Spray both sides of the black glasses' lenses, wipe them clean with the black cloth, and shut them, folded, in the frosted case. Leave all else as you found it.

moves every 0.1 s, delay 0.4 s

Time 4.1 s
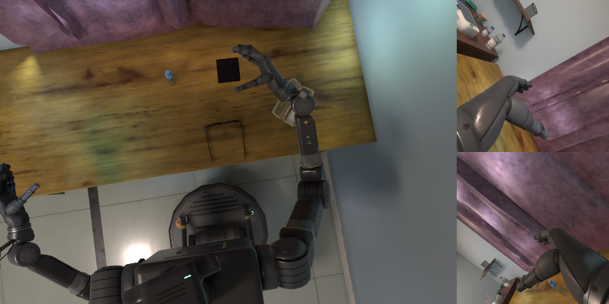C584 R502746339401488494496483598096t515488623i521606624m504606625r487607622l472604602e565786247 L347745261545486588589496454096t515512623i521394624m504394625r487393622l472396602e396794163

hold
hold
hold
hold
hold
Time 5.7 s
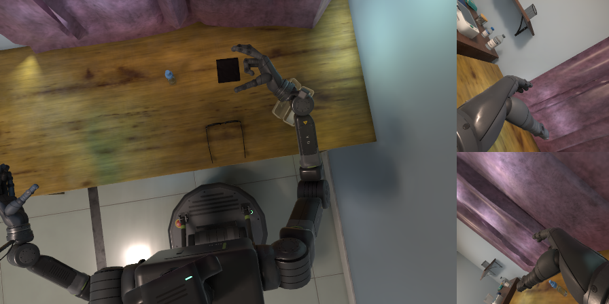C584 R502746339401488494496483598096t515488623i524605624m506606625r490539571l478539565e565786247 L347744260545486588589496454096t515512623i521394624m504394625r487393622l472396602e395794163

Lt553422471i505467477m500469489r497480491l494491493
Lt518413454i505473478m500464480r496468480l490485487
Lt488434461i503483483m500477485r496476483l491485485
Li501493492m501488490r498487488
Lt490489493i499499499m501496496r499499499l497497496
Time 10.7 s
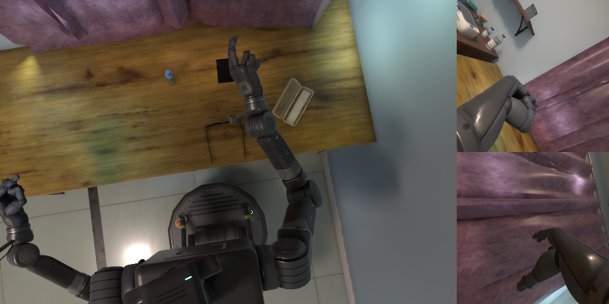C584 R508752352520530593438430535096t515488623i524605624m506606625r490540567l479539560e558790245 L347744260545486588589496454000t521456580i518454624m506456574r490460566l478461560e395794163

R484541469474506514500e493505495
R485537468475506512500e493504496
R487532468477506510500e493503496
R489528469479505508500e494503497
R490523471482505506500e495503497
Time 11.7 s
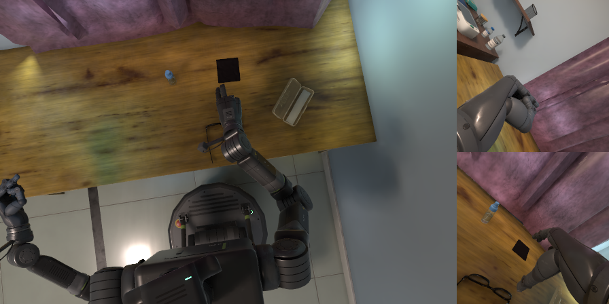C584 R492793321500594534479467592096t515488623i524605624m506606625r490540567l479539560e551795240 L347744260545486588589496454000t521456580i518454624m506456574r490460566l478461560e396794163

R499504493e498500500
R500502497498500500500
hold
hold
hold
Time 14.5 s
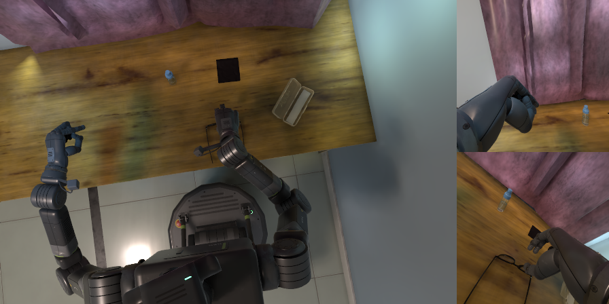C584 R489804312497599517486483597028t515524624i524568625m506568625r490540567l479539560e550797237 L385762301538568562530554422000t521456580i518454624m506456574r490460566l478461560e372786184

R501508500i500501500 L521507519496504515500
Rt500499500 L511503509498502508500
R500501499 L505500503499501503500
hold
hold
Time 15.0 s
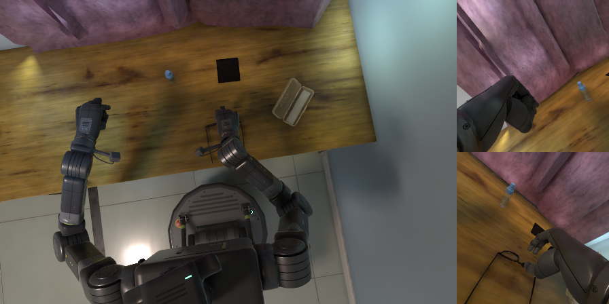C584 R490810312497599517485483597024t515527624i524566625m506566625r490540566l479539560e551798234 L400769316510586551496551414000t521456580i518454624m506456574r490460566l478461560e370782209

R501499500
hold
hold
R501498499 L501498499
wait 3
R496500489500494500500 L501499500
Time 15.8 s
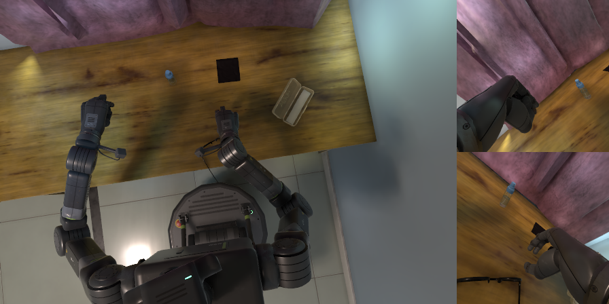C584 R490811312497599517485483597026t515526625i524567625m506567625r490540566l479539560e551798233 L402770319505587548491549413000t521456580i518454624m506456574r490460566l478461560e371781213

R491499478500487500500
R489499471500482500500
R489499470500481501500
R489500471500481500500
R489499473500483500500
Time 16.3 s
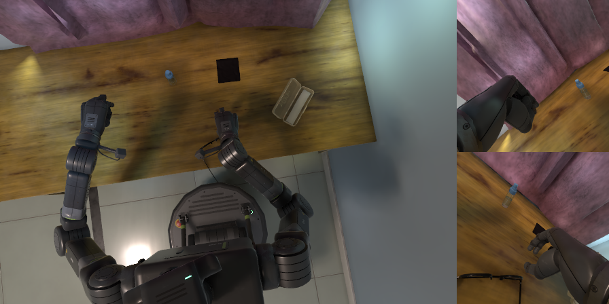C584 R488811309496599516481483597026t515526625i524567625m506567625r490540566l479539560e551798233 L402770319505587548491549413000t521456580i518454624m506456574r490460566l478461560e371781213

R493499482500489501500
hold
hold
R500500501500500500500
hold
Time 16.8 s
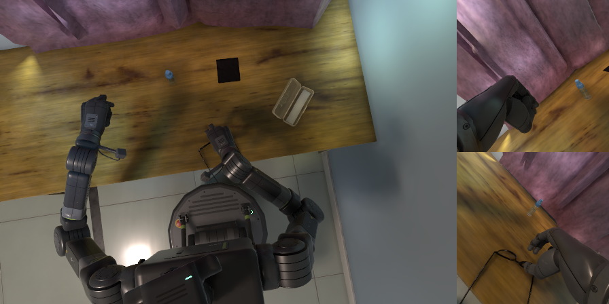C584 R482810295492599515453483586026t515526625i524567625m506567625r490540566l479539560e560797229 L402770318505587549491549413000t521456580i518454624m506456574r490460566l478461560e371781213

R500503500
R499509500
R499516501500499500500
R498520502
R498522503e502500497
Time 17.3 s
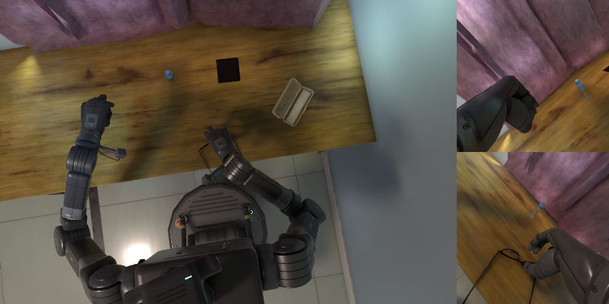C584 R482810294491598515451482585026t515526625i524567625m506567625r490540566l479539560e561796228 L402770318505587549491549413000t521456580i518454624m506456574r490460566l478461560e371781213

R497523504
R499519504
hold
R500502500
hold
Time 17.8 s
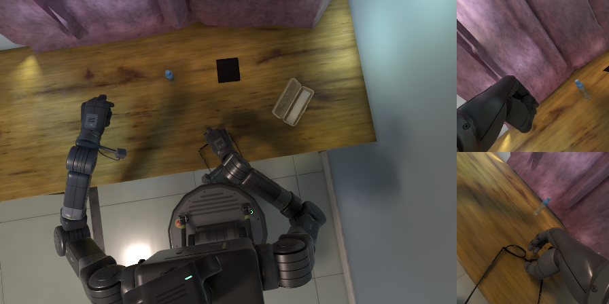C584 R481819295491598515450483585026t515526625i524567625m506567625r490540566l479539560e561797226 L402770318505587549491549413000t521456580i518454624m506456574r490460566l478461560e371781213

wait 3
R501500500
R501501500
R501503500
R501503500
R500503500
R500503500
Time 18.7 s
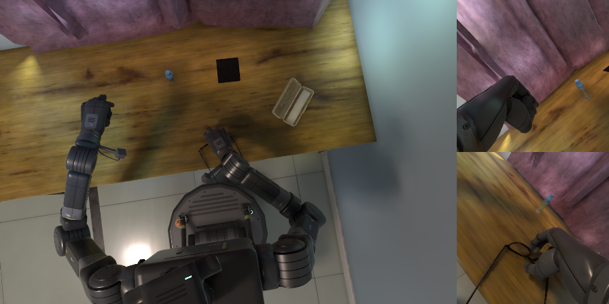C584 R480823296491598515450482585026t515526625i524567625m506567625r490540566l479539560e561797225 L402770318505587549491549413000t521456580i518454624m506456574r490460566l478461560e371781213

R500503500
R501502500
R501502500
R501504500
R501499500
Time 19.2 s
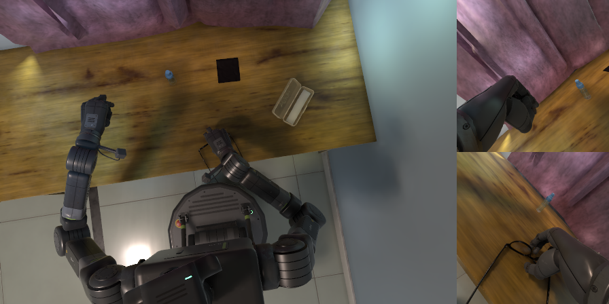C584 R480825296491598515450482585026t515526625i524567625m506567625r490540566l479539560e561797225 L402770318505587549491549413000t521456580i518454624m506456574r490460566l478461560e371781213

Rr499500501
hold
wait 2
Rr501500500
Rt500502500
R501500501t500506499i500498500m500498500r500500499l500501499
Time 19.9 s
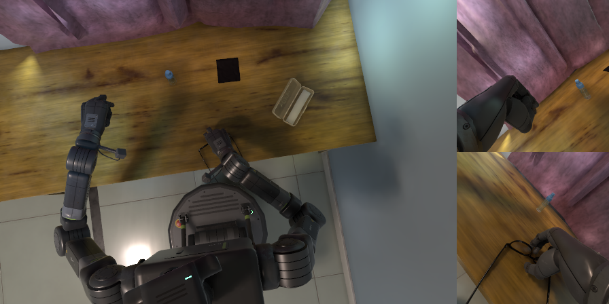C584 R481825296491598515450482585026t515526624i524567625m506567625r490540566l479539560e561797225 L402770318505587548491549413000t521456580i518454624m506456574r490460566l478461560e371781213

R502499501t501511498i499495499m500496499r500500497l501500498
R502499501t501516495i499492498m500492497l501500497
Rt501517495i499491498m500491497r500500497l501500497
Rt501512496r500500497
Rt499487504i501505502m500502503r500500503l500500503
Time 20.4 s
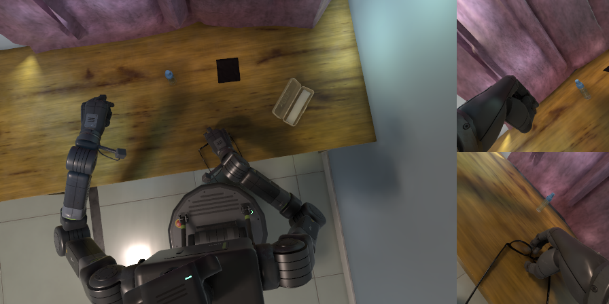C584 R481825296491598515450482585021t515530624i524566625m506566625r490540566l479539559e561797225 L402770318505587549491549413000t521456580i518454624m506456574r490460566l478461560e371781213

Rt499493503i500502501m500502502r500500503l500500503
Rt500502499i500498499m500499499r500501500l500501500
Rt502517494i499490497m500492497r500500497l500500497
Rt500497502i501502501m500501502r500500501l500500501
Rt499492503m500504502
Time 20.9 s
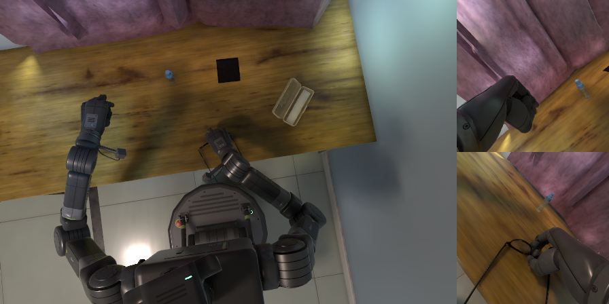C584 R481825296491598515450482585003t516542621i523560624m506559623r490540563l479539557e561797225 L402770318505587549491549413000t521456580i518454624m506456574r490460566l478461560e371781213

Rt499500500i500501500m500501500r499500502l500500502
Rt501513495i499492498m500493497r500500497l500501498
Rt502518493i498490497m500490496r500500497l501500497
Rt500493502i500501501m500502501r500500502l500500501
Rt500499501i500501500m500501501r500500502
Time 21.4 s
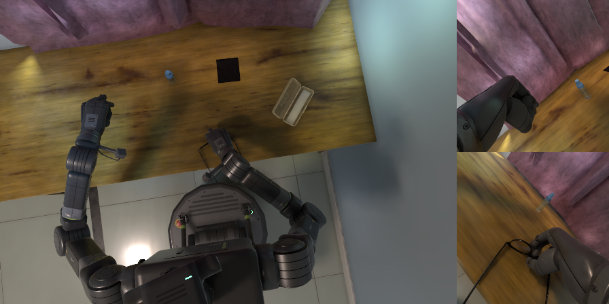C584 R481825296491598515450482585010t515536624i524562625m506561625r490540565l479539559e562797225 L402770318505587549491549413000t521456580i518454624m506456574r490460566l478461560e371781213

Rt501507498i500497499m499497499r500501499l500500499
Rt502516494i499493497m499492497r500500497
Ri499493498r500500497
Rt501513495i499492497r500500497l501501498
Rl501501498
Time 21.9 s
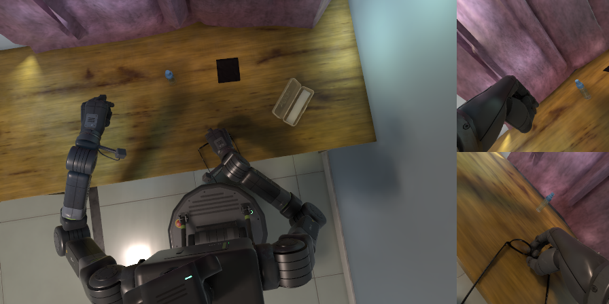C584 R481825296491598515450482585004t515539623i523559625m506558624r490540565l479539559e562797225 L402770318505587549491549413000t521456580i518454624m506456574r490460566l478461560e371781213

Rr500500497l501501498
Rm500493497l500500498
R501497500r500501497l500500498
R501492500
R500483502501500500500l500501498
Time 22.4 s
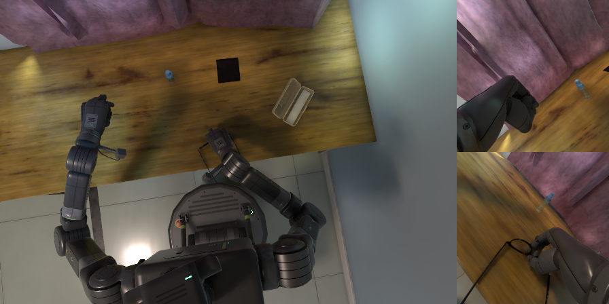C584 R481825296491598515450482585000t516543622i523557624m506556624r490540560l479540555e562797225 L402770318505587549491549413000t521456580i518454624m506456574r490460566l478461560e371781213

R498472505502500501500r499501499
R495459509505500503500
R493450515508500505500
R491445519510500506500r500501499l500501500
R490445520510500506500
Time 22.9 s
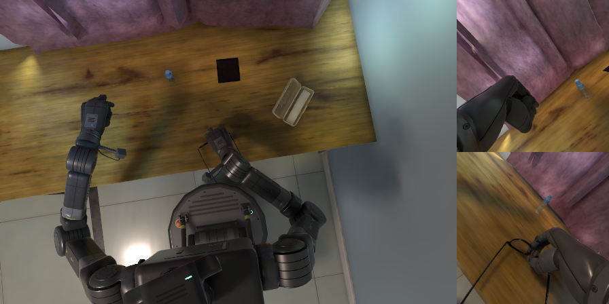C584 R481822296491598515450482585000t516542623i524557624m506556624r491541557l479541552e561797226 L402770318505587549491549413000t521456580i518454624m506456574r490460566l478461560e371781213

R491450518510500506500
R494462513507500504500
R497476508505500503500
R499488504
hold
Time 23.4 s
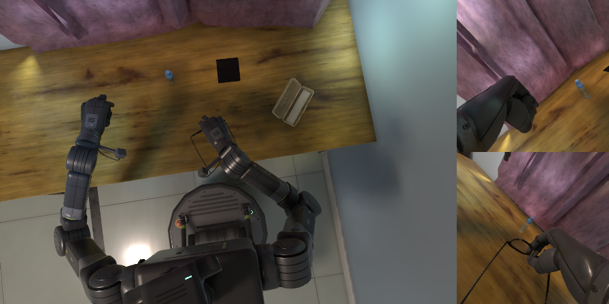C584 R476796305482594530453466581000t516542623i524557624m506556624r490543556l478542551e557795234 L402770318505587549491549413000t521456580i518454624m506456574r490460566l478461560e371781213

hold
hold
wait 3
R500500499
hold
hold
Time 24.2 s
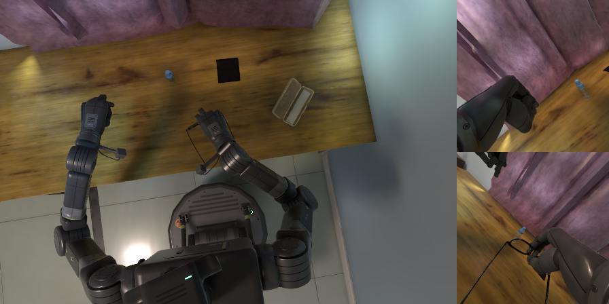C584 R475788309479591535454459579000t516542623i524557624m506556624r490543556l478542551e555794239 L402770318505587548491549413000t521456580i518454624m506456574r490460566l478461560e371781213

R501500500
hold
R502500503499502501500 L502500501
R502500508497506502500 L505501504500502500500
R503501516493512505500 L510502510499504500500
R505502526489520509500 L517505517498507501500
R506504534486526511500e471499515 L524508523498509501500
R507505537484529512500e480490526 L528509527498511501500
R508505539484530512500e489482535 L529509529498512501500
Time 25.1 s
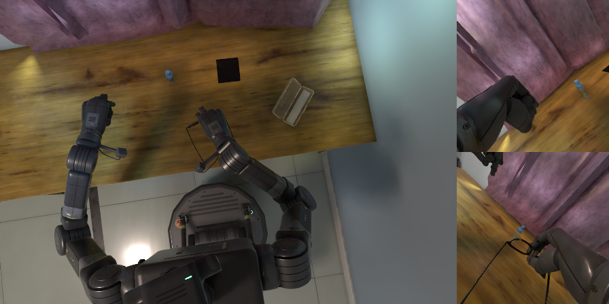C584 R475788310479592534459460582000t516542623i524557624m506556624r490543556l478542551e553795239 L403770319505587548490549413000t521456580i518454624m506456574r490460566l478461560e371781214

R508504538485530513500e493478537 L530509530497512501500
R508504538485529513500e494475537 L530510529497512501500
R508504537485529512500e494472536 L530509528498512501500
R508504537484529512500e493469536 L529509528498512501500
R507504536484530513500e492467535 L530509529498512501500
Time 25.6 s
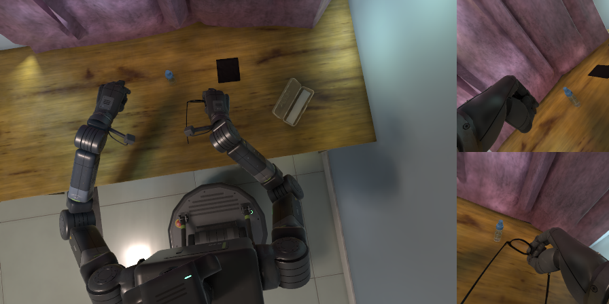C584 R478791327473594521507480598000t516542623i524557624m506556624r490543556l478542551e543792248 L416775332512589543474545414000t521456580i518454624m506456574r490460566l478461560e375779225

R508503537485530513500e487468531 L529510529498512501500
R509503538485530513500e478471525 L529510528498511501500
R508504536485529512500 L525511524498510501500
R506506533485528512500 L520513518499508500500
R502511526488523510500 L512516511499505500500
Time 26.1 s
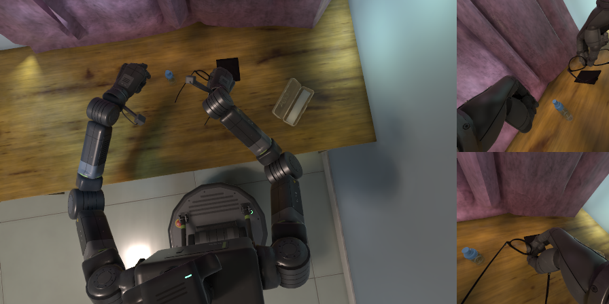C584 R480794346461591512554513583000t516542623i524557624m506556624r490543556l478542551e539778266 L430781347518592535456540420000t521456580i518454624m506456574r490460566l478461560e384773241

R496519515492516507500 L506519504
R491522505496508503500 L502517500
R491519500 L500512499
R493512498500501500500 L500506499
hold
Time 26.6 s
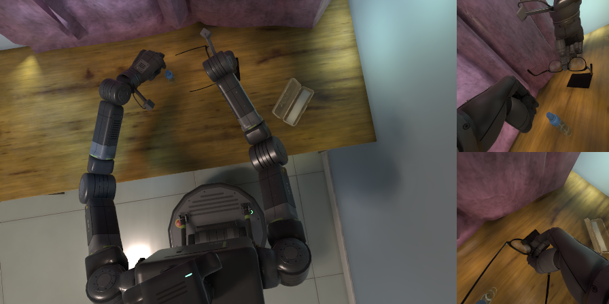C584 R482798362448585511579542545000t516542623i524557624m506556624r490543556l478542551e526764277 L440788356522593529445537425000t521456580i518454624m506456574r490460566l478461560e394768252

R500501498
hold
hold
hold
hold
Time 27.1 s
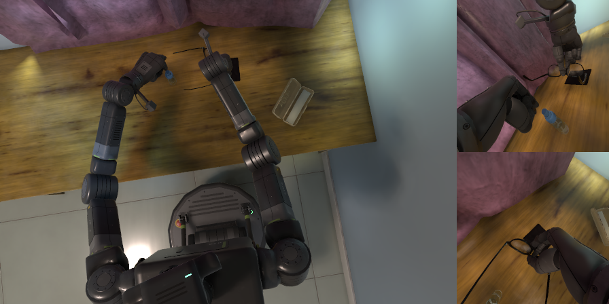C584 R479805363448584511580544540000t516542623i524557624m506556624r490543556l478542551e521762277 L440793357522593530445537425000t521456580i518454624m506456574r490460566l478461560e396769251

R500498498 L500498498
hold
L500499498
R501498499
hold
Rt500514495
L501500499
R501498501499500499500 L501505499
L501509498
R501498500499499499500 L501511498
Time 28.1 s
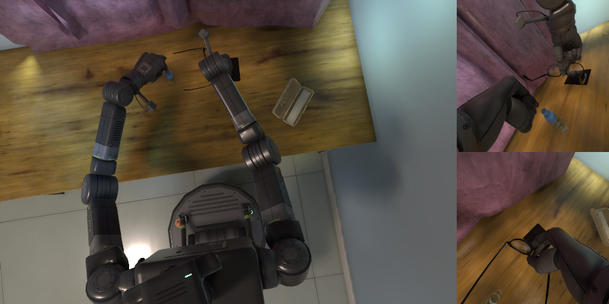C584 R479805363448584511580544540000t516542623i524557624m506556624r490543556l478542551e521762277 L440793356522593530445537425000t521456580i518454624m506456574r490460566l478461560e396770251

R501500499 L501511498
L501512499
L501513499
L501512499
L500513498i499498501
